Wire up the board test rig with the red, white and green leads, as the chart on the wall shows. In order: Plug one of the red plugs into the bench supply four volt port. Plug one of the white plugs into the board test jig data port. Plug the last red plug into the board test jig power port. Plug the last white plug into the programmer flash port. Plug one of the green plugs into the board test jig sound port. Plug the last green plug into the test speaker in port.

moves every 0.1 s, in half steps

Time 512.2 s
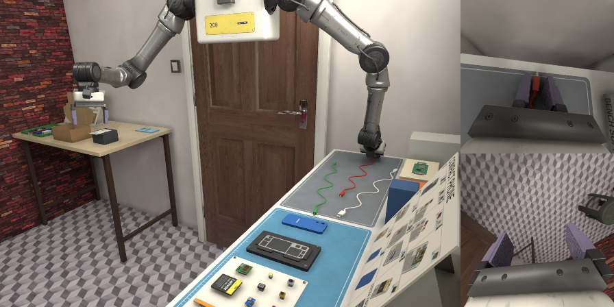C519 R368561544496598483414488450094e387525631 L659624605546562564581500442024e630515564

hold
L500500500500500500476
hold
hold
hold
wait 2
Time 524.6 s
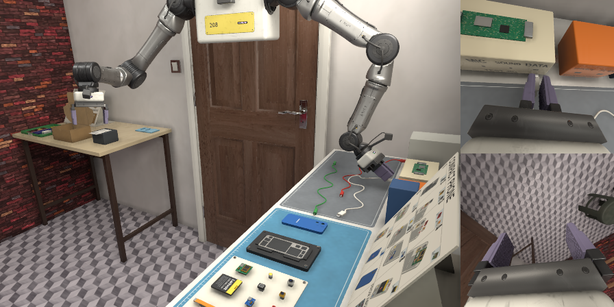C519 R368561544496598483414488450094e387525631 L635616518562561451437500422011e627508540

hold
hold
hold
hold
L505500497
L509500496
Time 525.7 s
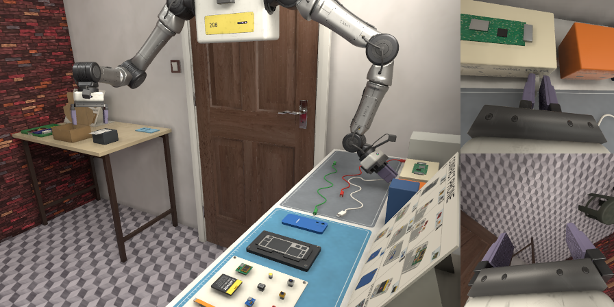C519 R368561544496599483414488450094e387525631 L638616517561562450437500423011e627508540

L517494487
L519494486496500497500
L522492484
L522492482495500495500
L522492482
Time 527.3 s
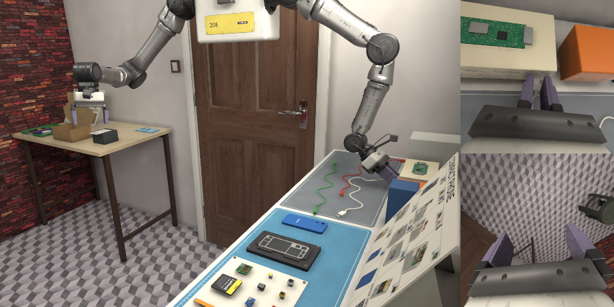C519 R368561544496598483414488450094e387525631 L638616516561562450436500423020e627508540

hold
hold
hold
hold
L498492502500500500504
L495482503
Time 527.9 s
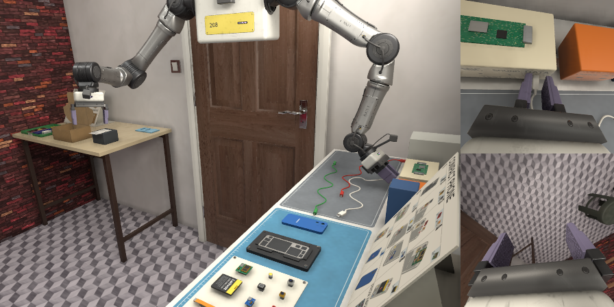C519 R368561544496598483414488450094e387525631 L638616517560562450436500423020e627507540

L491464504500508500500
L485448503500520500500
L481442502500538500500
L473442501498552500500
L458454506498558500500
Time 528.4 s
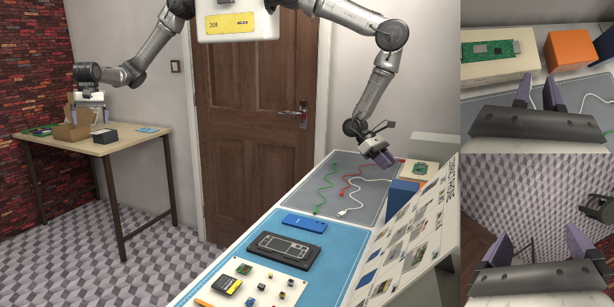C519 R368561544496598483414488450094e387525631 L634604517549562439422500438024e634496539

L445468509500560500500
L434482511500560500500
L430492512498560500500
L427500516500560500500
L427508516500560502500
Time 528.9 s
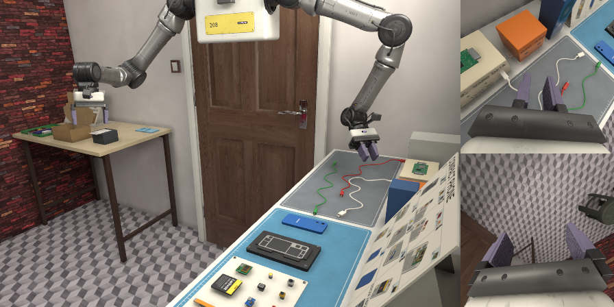C519 R368561544496598483414488450094e387525631 L616598521505562422400501494024e636492540

L434520515500560502500e489520496
L440534514500560500500
L455546511500558500500
L472554509500552500500
L481548502500540500500
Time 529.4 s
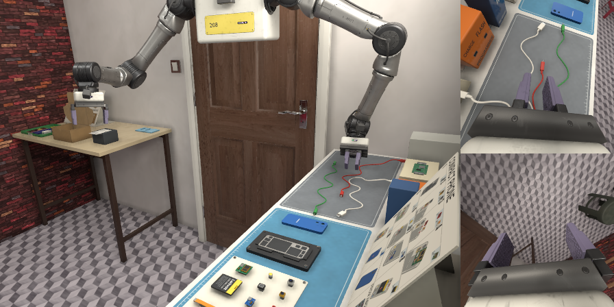C519 R368561544496598483414488450094e387525631 L602606524467562429409500543024e632500539

L486536497500528500500
L493522496502516500500
L496510497
hold
L500500500500500500500
L500500500
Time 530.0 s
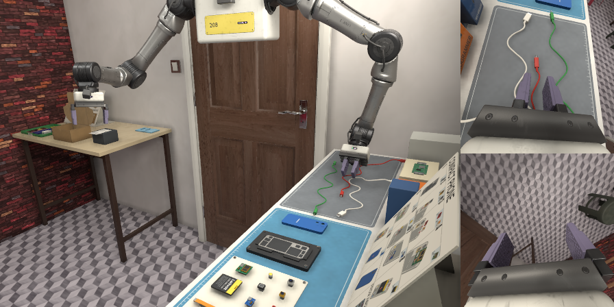C519 R368561544496598483414488450094e387525631 L600613524454562436419500558024e629505539

hold
hold
L495502493500496500500
L489504484500492500500
L476508467500488500500
L466514454500484500500
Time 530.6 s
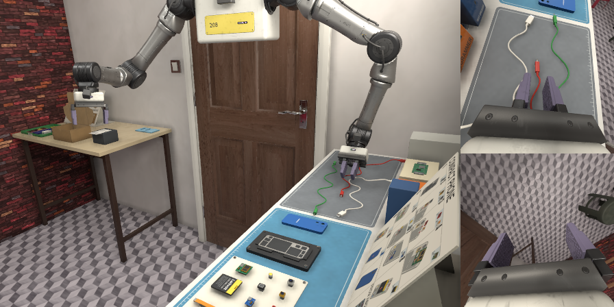C519 R368561544496598483414488450094e387525631 L597614520457562434416500554024e628506539

L465526452500484500500
L471534460500484500500
L484536476500488500500
L495532493500492500500
L502522502
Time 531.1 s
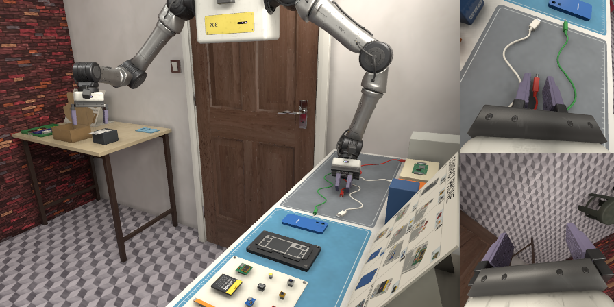C519 R368561544496598483414488450094e387525631 L591622511465562429410499544024e621514539

L502510502e490510498
hold
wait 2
L500502498500500500476
hold
hold
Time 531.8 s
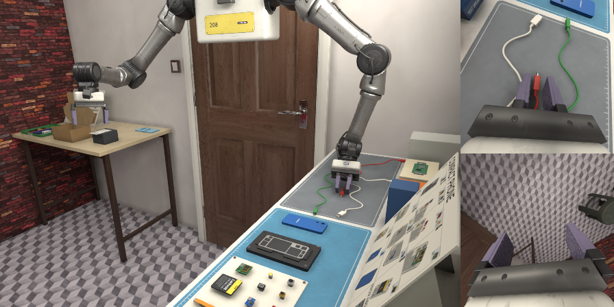C519 R368561544496598483414488450094e387525631 L591624512466561429410500543024e620515538

hold
hold
L496502501500500500500
hold
hold
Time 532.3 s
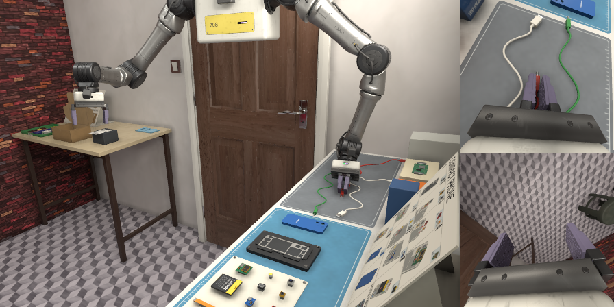C519 R368561544496598483414488450094e387525631 L591624511466561429410500543010e620515538

hold
hold
L498488500
L500468500500498500500
L511434504500492500500
L524408511500484500500
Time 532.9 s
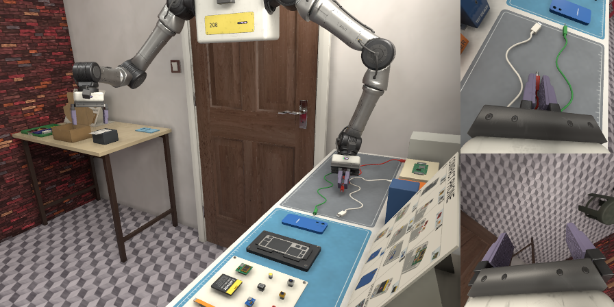C519 R368561544496598483414488450094e387525631 L592616512469562428408500540010e625509537

L548406526500468500500
L567420540500452502500
L587446554498444502500
L602470561498444500500
L607486566500444498500e511492516
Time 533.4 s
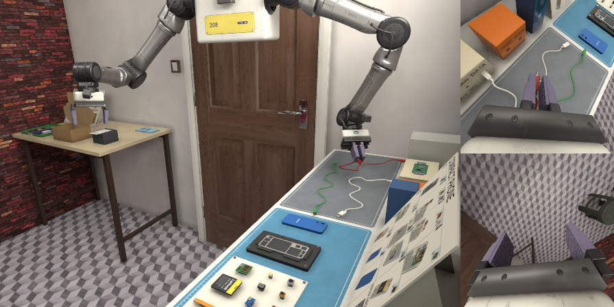C519 R368561544496598483414488450094e387525631 L608599522497562421400499504010e636494541

L609494569500444498500e507500516
L609502569498442500500
L608510573500442500500
L604524570500442498500
L595540564500444498500
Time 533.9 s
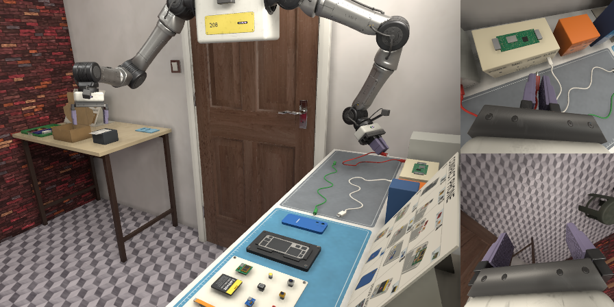C519 R368561544496598483414488450094e387525631 L640600542541562433415500448010e637496546

L572560549500446500500
L551572531500448500500
L533562511500458500500
L522544500502472500500
L515526495502486500500
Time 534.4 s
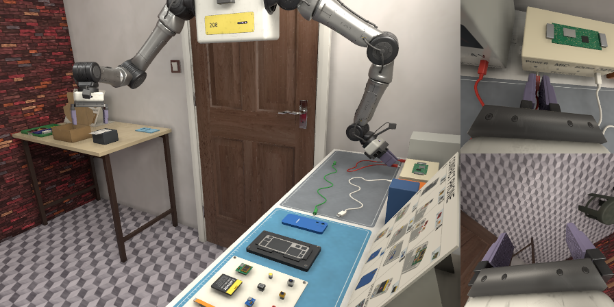C519 R368561544496598483414488450094e387525631 L654615549564562454442500419010e632507552

L507512497
L500504498
hold
hold
hold
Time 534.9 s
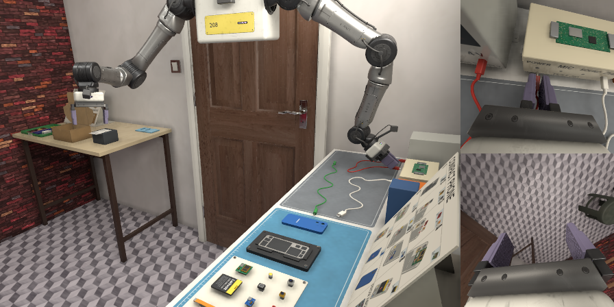C519 R368561544496598483414488450094e387525631 L654617549565562456443500418010e631508552

L504500499
L509500498
L511500496
L509500494
L510498492498500500500
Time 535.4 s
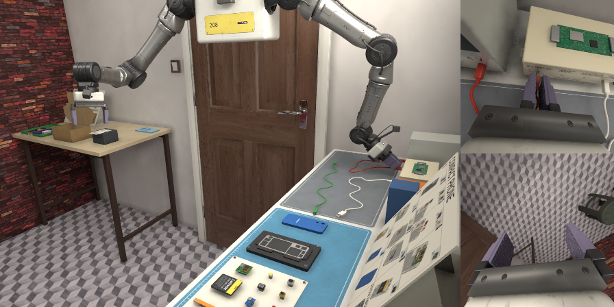C519 R368561544496598483414488450094e387525631 L656617548565562456443500418010e632508552

L512496492498500498500
L515496489
L517494487496500497500
L520494484
L522494482497500495500
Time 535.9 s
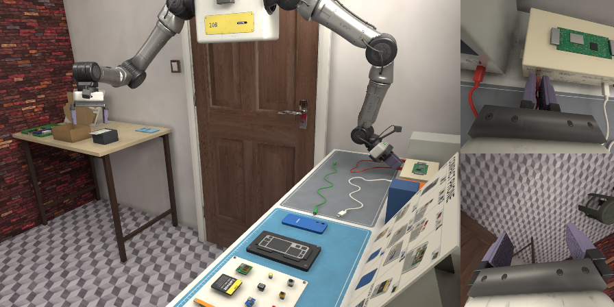C519 R368561544496599483414488450094e387525631 L657617547565562456444500417010e632508552

L524492482
hold
L512494490
L507498493498500498500
L502500498500500500500
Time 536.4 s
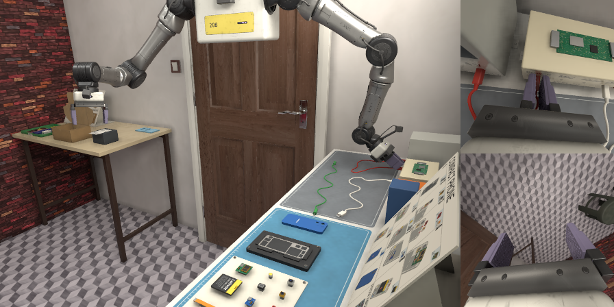C519 R368561544496598483414488450094e387525631 L658617547565562456444500417010e632508552

L498502502
L496502501
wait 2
L496502501502500502510
L496502501502500502509
hold
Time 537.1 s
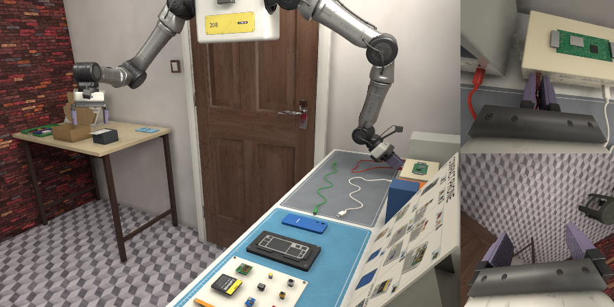C519 R368561544496598483414488450094e387525631 L658617547565562456444500417010e632508552

hold
hold
hold
hold
hold
hold
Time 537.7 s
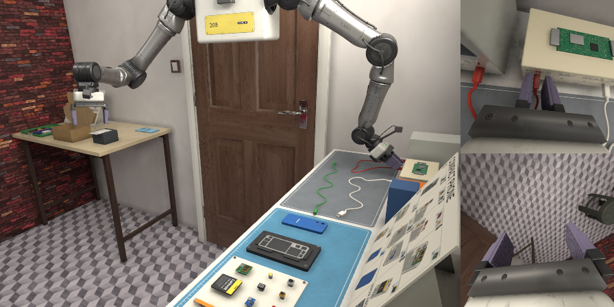C519 R368561544496598483414488450094e387525631 L658617547565562456444500417019e632508552

L497488504500500500510
L493470503500502500500
L481444494500510500500e521454476
L467426481500522500500e525440468
L451432458500538500500
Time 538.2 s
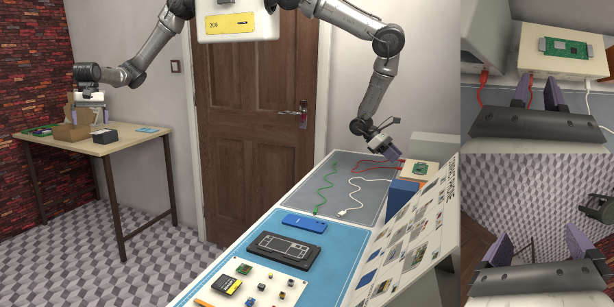C519 R368561544496598483414488450094e387525631 L653606545561562451437500422029e636499547

L437450438500552500500
L423470425498558500500
L418484420498560500500
L418492422500560500500
L418496422500560500500
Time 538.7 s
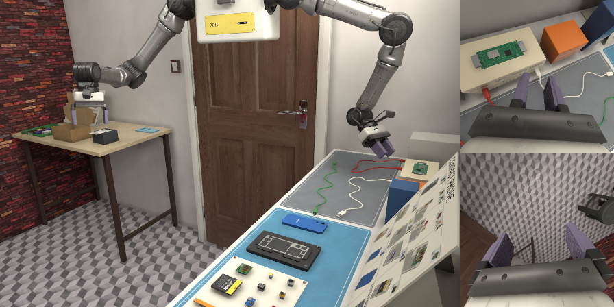C519 R368561544496598483414488450094e387525631 L633598526529562427407500464029e637491542

L418498422498562500500
L416500422498562500500
L415504424500560500500
L415506426500560500500
L417512428500560502500e483506474
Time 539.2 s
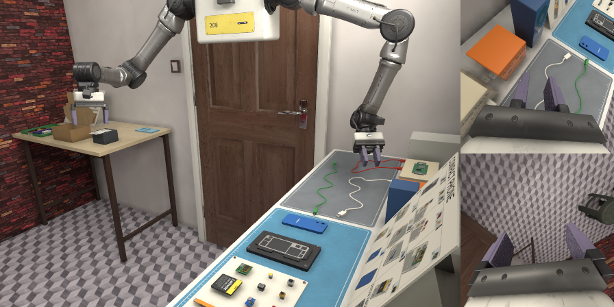C519 R368561544496598483414488450094e387525631 L611598505485562423402500519029e636490537

L420520431500560502500
L427536438500558500500
L439552451500554498500
L454556464502542500500
L470550476502530500500
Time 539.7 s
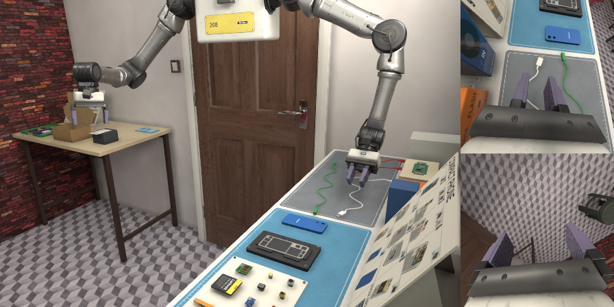C519 R368561544496598483414488450094e387525631 L593609490449561439423500564029e627500530

L484532489500516500500
L493516494
hold
hold
hold
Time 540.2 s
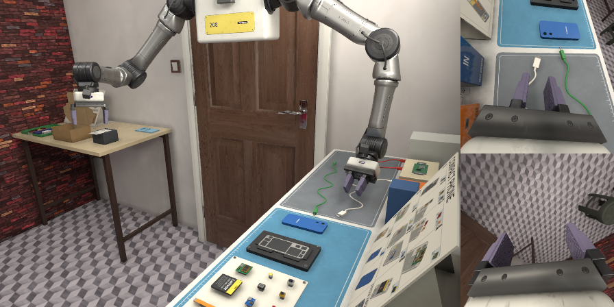C519 R368561544496598483414488450094e387525631 L590613488445561443428500569029e622505529

hold
L483510482500508500500
L467522463500514500500
L456530454500516500500
L463534460500514498500
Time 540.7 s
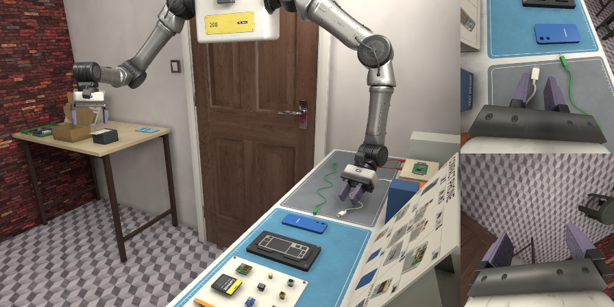C519 R368561544496598483414488450094e387525631 L585617482440561448434500575029e616510526

L473532472500508498500
L483526482500504500500
L493520493
L498512498
L500506500
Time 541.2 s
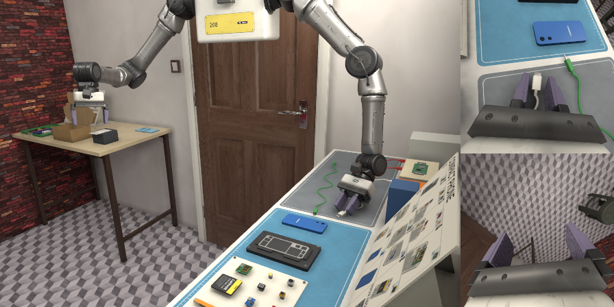C519 R368561544496598483414488450094e387525631 L580624477438561451438500578029e607517524

hold
hold
L500502500500500500471
hold
hold
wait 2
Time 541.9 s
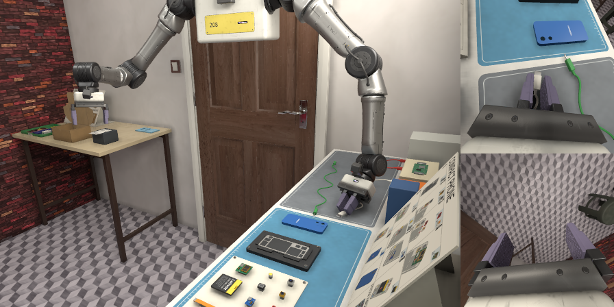C519 R368561544496598483414488450094e387525631 L581624477438561451437500578015e606518525

hold
hold
hold
L498494502
L498484502500498500500
L502468498500490500500
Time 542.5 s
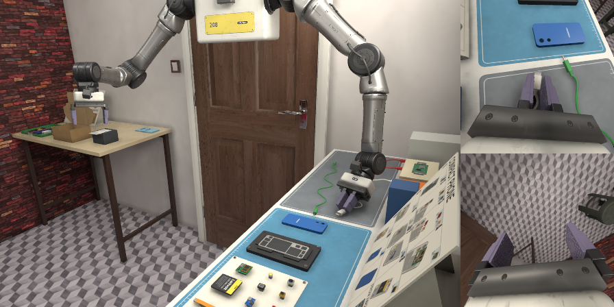C519 R368561544496598483414488450094e387525631 L580621477439561450436500577015e608516524

L507452497500480500500
L509444498500466500500
L512442500500452500500
L514442501500444502500e557466540
L520444502500442502500e546472536
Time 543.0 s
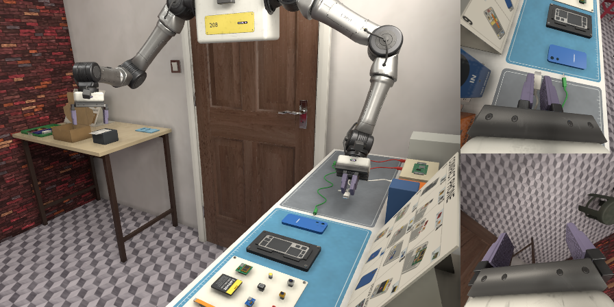C519 R368561544496598483414488450094e387525631 L583606477464562430411499545015e624504530

L533452507498444500500
L546464515498444498500
L555480521500442500500
L560492526500442500500
L560500526500442500500
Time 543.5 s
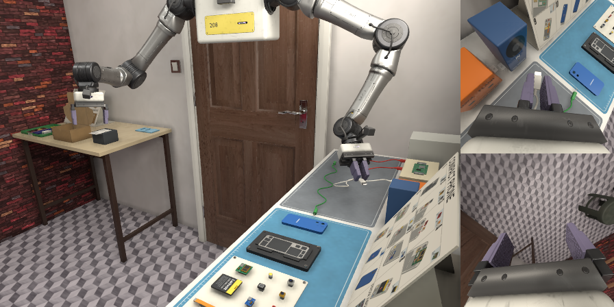C519 R368561544496598483414488450094e387525631 L597599483505562421400500493015e630499535

L560506528500442500500
L554518525500442500500
L548532524500442498500
L537544518500442498500
L526552513500442500500
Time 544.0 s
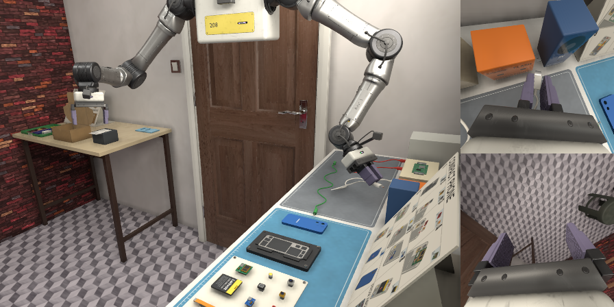C519 R368561544496598483414488450094e387525631 L610607489546562436419500442015e627506538

L519550506500444500500
L518542500500448500500
L517532497500460500500
L513522496500472500500
L507512497500486500500
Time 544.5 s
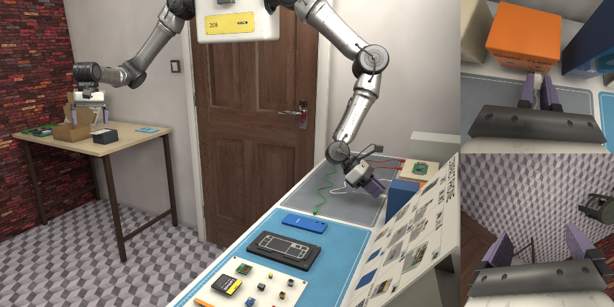C519 R368561544496598483414488450094e387525631 L615616489566562458446500416015e617518538

L502504498
hold
hold
L505500497
L509502494
L510500492
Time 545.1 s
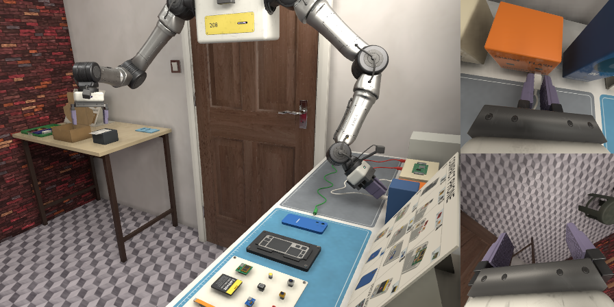C519 R368561544496598483414488450094e387525631 L616616488567562458446500416015e616519538

L507500493
L509498494498500500500
L512496492498500498500
L516496491
L519494487
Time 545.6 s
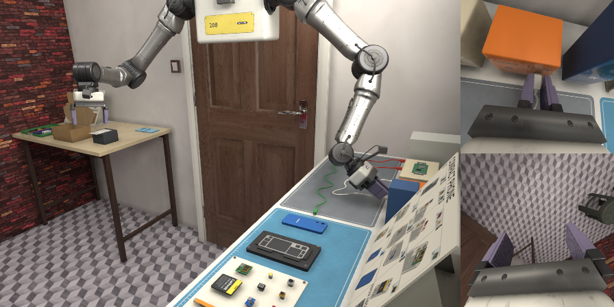C519 R368561544496599483414488450094e387525631 L617617487566562458446500416015e617518538

L523494486497498495500
L524492484
L526492485
L526492485497500495500
L514496491
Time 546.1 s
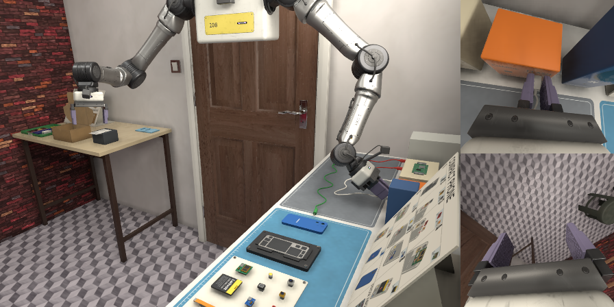C519 R368561544496599483414488450094e387525631 L618616486567561458447500415015e617518538

L509498496498500498500
L502500498500500500500
L498502502500500502500
hold
hold
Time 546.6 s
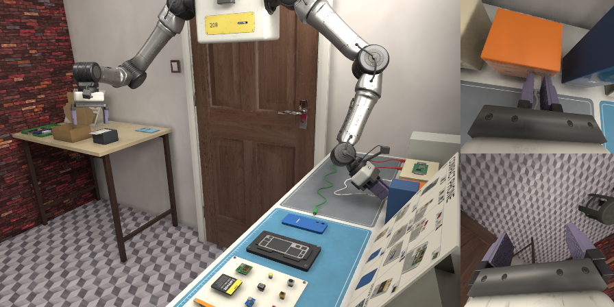C519 R368561544496598483414488450094e387525631 L618616486567561458447500415015e617518538

L498502502502500500500
hold
hold
L498502502500500502510
L498502502500500502509
hold
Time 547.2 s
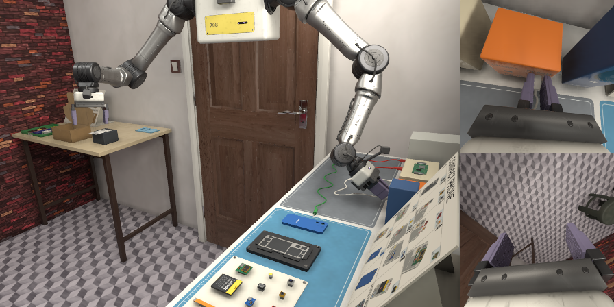C519 R368561544496598483414488450094e387525631 L618616486566562458447500415015e616519538

hold
hold
hold
hold
hold
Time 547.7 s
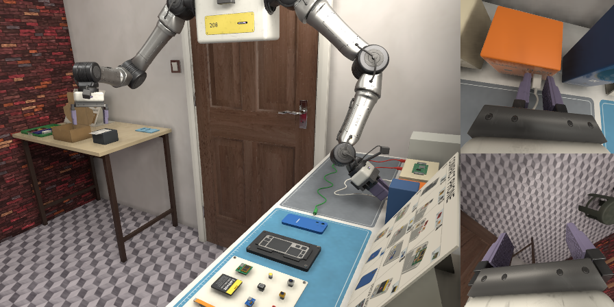C519 R368561544496598483414488450094e387525631 L618617487566562458447500415024e616519538

L497488504
L493472507500498500500
L492446519500490500500e530462492
L489426536500480500500
L489432563500464498500
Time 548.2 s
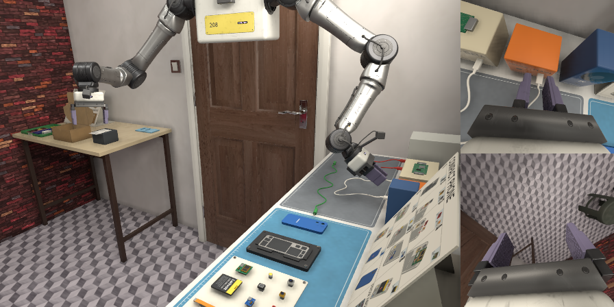C519 R368561544496598483414488450094e387525631 L616606491569562463453499412024e623511537

L490452588500450498500
L487470604500442500500
L486484609500440500500
L486492611502440498500
L483496613502440498500
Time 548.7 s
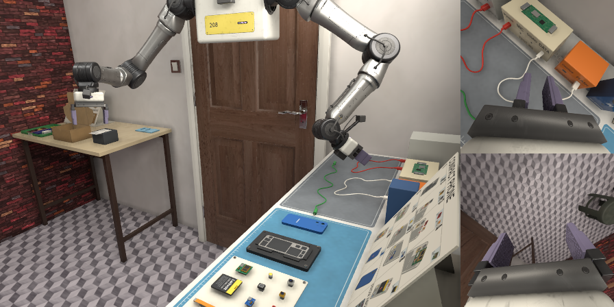C519 R368561544496598483414488450094e387525631 L612598518578562502502500400024e627510543

L483500613500440500500
L481502613500440500500
L481504613500440498500
L479508612502440498500
L480512610502442500500
